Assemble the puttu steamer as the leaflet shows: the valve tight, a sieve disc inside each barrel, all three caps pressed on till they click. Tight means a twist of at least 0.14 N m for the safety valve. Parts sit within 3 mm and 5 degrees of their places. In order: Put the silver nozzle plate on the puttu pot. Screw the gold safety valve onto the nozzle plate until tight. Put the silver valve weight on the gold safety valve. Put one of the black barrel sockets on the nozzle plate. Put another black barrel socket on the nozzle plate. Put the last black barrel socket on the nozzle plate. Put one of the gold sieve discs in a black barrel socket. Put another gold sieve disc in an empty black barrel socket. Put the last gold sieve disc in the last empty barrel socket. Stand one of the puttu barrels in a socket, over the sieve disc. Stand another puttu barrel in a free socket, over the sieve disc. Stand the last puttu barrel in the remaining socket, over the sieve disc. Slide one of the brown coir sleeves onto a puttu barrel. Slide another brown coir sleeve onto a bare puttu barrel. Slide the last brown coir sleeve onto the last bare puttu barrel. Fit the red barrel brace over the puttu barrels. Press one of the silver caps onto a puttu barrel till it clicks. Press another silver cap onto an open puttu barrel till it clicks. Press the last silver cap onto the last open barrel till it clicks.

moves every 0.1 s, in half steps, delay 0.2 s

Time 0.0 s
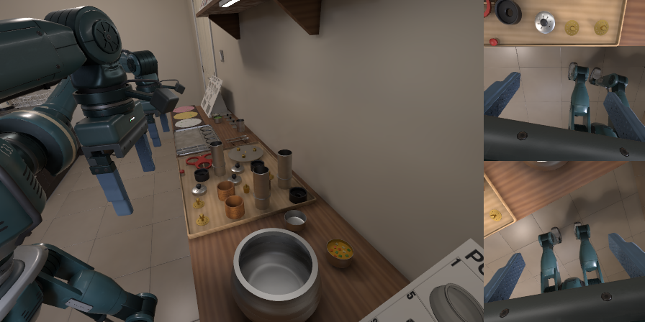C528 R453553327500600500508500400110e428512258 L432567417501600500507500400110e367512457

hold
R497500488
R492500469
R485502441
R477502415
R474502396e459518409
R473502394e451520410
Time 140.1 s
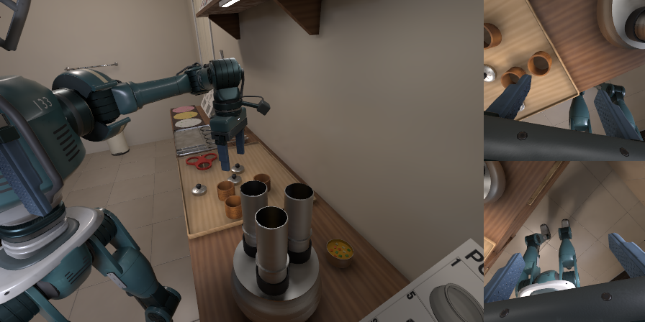C528 R444535278500600500469500405110e391499229 L488576386500600500460500408084e460532451

L482578569500522500500
L487588548500516500500
L493598524500508500500
L496604510501504502500
L497602503
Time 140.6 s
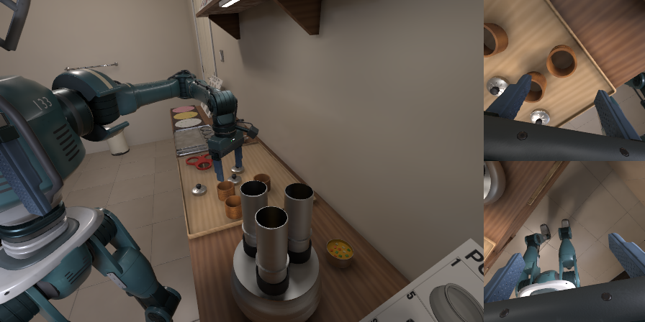C528 R444534278500600500469500405110e391499229 L483597403500600499443500418084e444537466

L500580500e512512491
L500554500
L500526500
hold
hold
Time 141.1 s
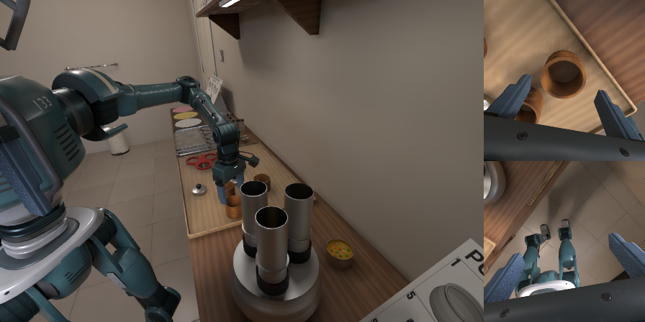C528 R444535278500600500469500405110e391499229 L483618404499600500442500418084e446541464

hold
hold
L504520500
L506540500
L504546500
L500538500
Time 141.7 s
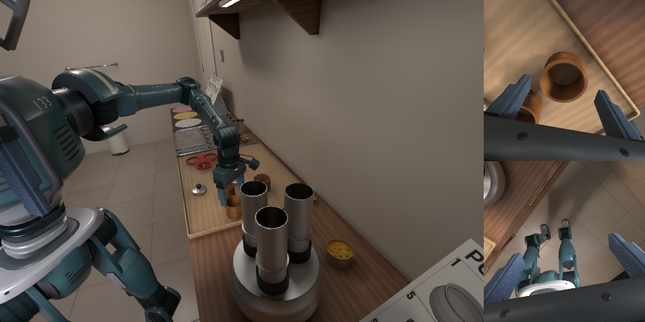C528 R444535278500600500469500405110e391499229 L484621404500600500442500418084e446542464

L498524501
hold
hold
hold
L500500500499500498460
L500500500499500498460
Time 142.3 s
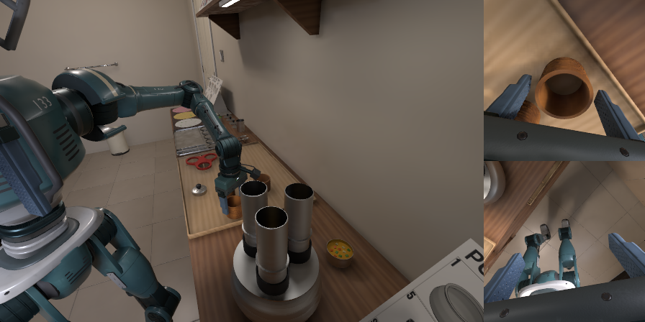C528 R444535278500600500469500405110e391499229 L484628404500600500442500418084e448545462

L500500500500500500460
L500500500500500500460
L500500500500500500490
L500500500500500500490
L500488500500500500490
L500470500
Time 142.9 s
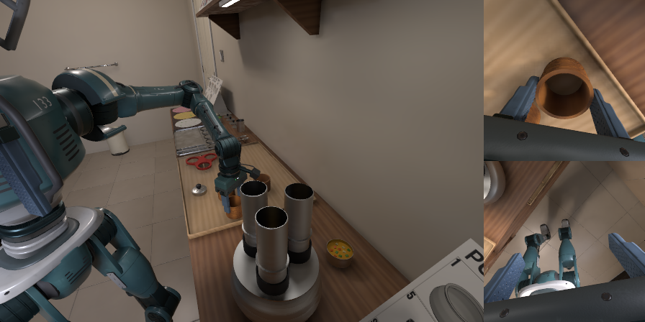C528 R444535278500600500469500405110e391499229 L484628404500600500442500418065e447545463

L500442500
L503414501
L501394497
L502390493
L505394481
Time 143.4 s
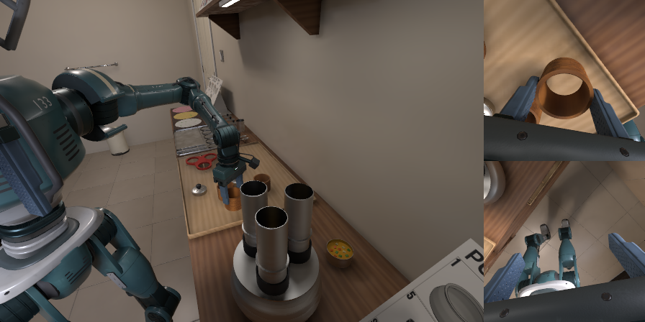C528 R444535278500600500469500405110e391499229 L484616404501600500442500418065e445541465

L512400465
L514408449e548478464
L518412437
L518416432
L519418430502500499500
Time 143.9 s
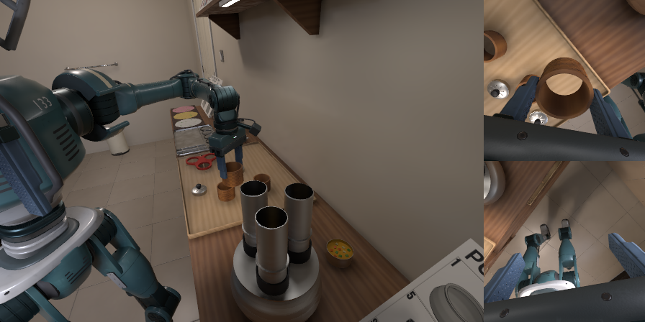C528 R444535278500600500469500405110e391499229 L486589397500600499442500418065e449536462

L521420427
L519424424
L521428416
L522434414e540448415
L523442411e531440415
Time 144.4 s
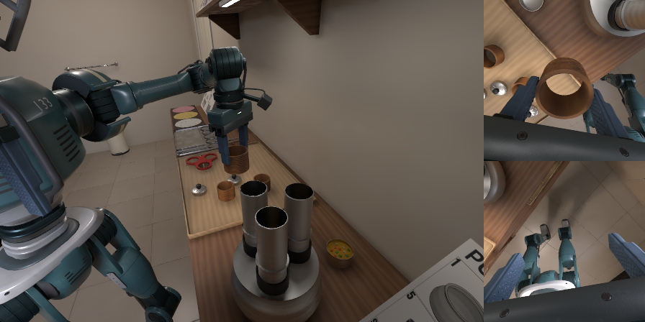C528 R444534278500600500469500405110e391499229 L491566378500600500442500418065e465529445

L524446409e525448411
L524456404e518450405
L525464402e512456400
L522486420e509478419
L511518457e507506463
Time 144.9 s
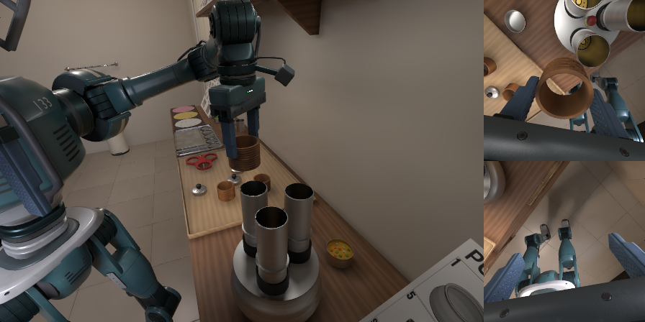C528 R444535278500600500469500405110e391499229 L498551354500600500442500418065e473515421

L506530487e505512491
L502518499
hold
hold
hold
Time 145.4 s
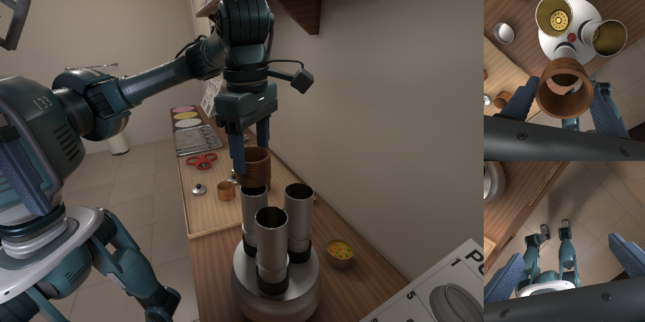C528 R444534278500600500469500405110e391499229 L501552342500600500442500418065e475514410

L500514500
L497530499
L497534499
L500532500
L500540500
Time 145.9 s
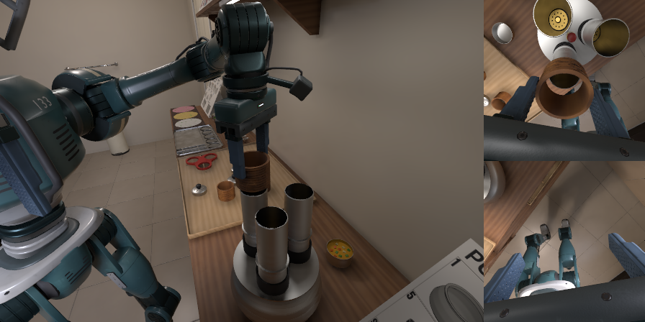C528 R444535278500600500469500405110e391499229 L501556342500600500442500418065e475515411

L500552500
L500568500
L500576500
L500576500e504530500
L499564498e501522504
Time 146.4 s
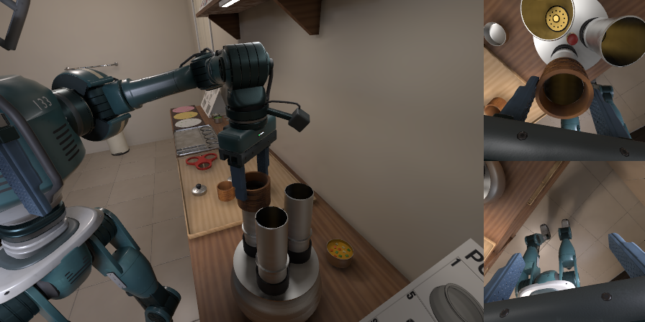C528 R444535278500600500469500405110e391499229 L501566342500600500442500418065e476522412

L497546499
L500528500
L500512500
hold
hold
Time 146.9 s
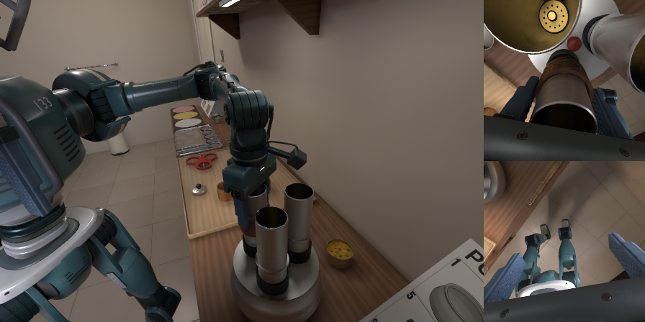C528 R444534278500600500469500405110e391499229 L501583342500600500442500418065e477528412

L500504500501500502511
hold
hold
hold
hold
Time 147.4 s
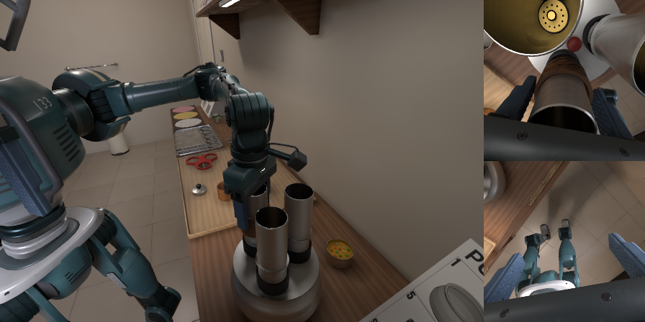C528 R444535278500600500469500405110e391499229 L501584342500600500442500418076e477528412

hold
L500478500
L500454500
L500424500
L497410503500500500507
L480434521
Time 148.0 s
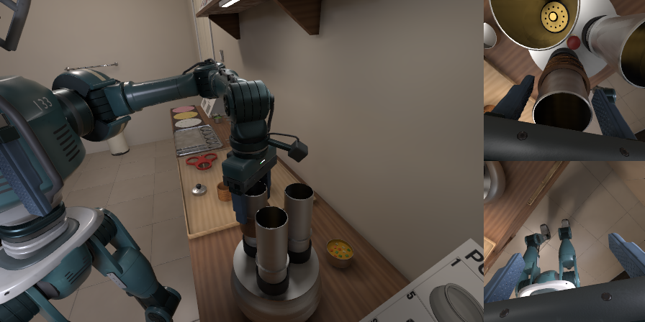C528 R444535278500600500469500405110e391499229 L501578342500600500442500418076e477526412

L463476543e489486549
L455518565e485502575
L450544580
L455554587
L460556589
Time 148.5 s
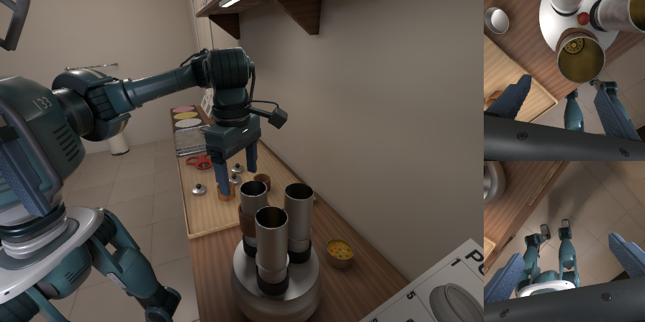C528 R444535278500600500469500405110e391499229 L493569352500600500442500418083e474521422

L465556591
L469556594
L473556595
L479554592
L481554594
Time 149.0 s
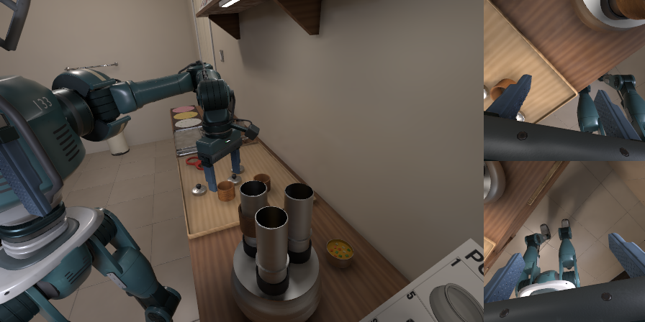C528 R444535278500600500469500405110e391499229 L482584377500600500442500418083e464529446

L484554595
L486552594
L488554595
L489554597500500500500
L492554598
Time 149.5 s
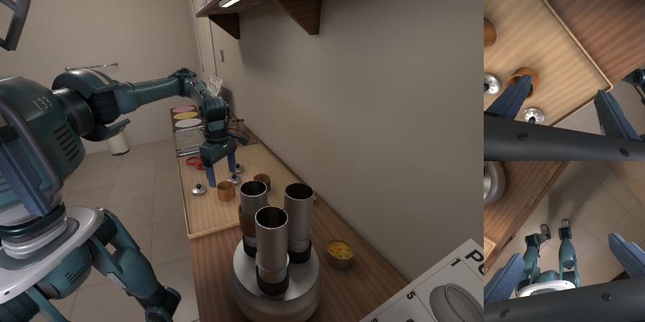C528 R444535278500600500469500405110e391499229 L477599402500600500442500418083e445535466

L495554595
L496556588
L496552560
L498544527500500500500
L500528506
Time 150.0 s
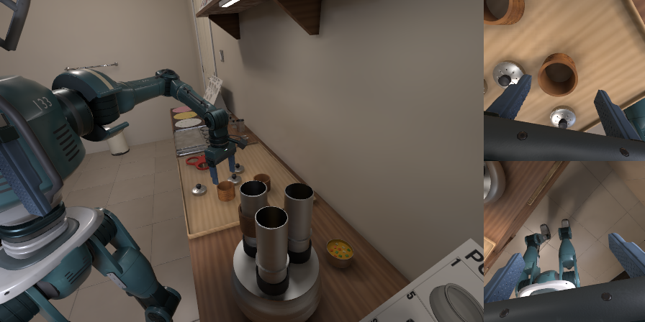C528 R444535278500600500469500405110e391499229 L475614427500600500442500418083e425535475

hold
hold
hold
hold
L499520498
L497540499
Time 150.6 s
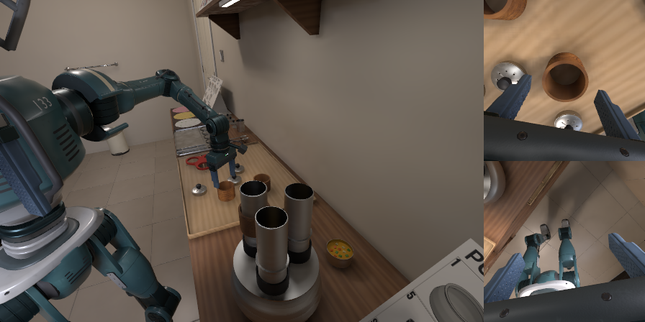C528 R444535278500600500469500405110e391499229 L475619428500600500442500418083e425535476

L498546501
L500538500
L500524500
hold
hold
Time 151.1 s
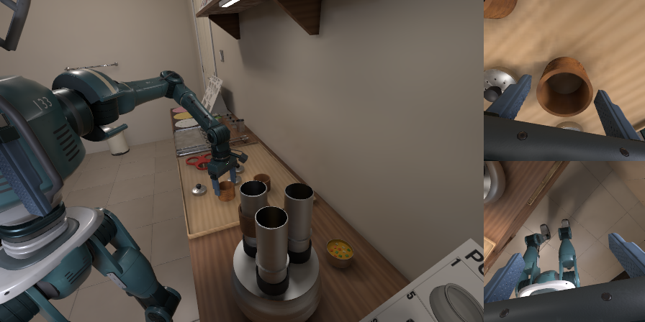C528 R444535278500600500469500405110e391499229 L475628428500600500442500418083e428537474

hold
L500498500500500500460
L500498500500500500460
L500500500500500500460
L500500500500500500460
L500500500500500500490
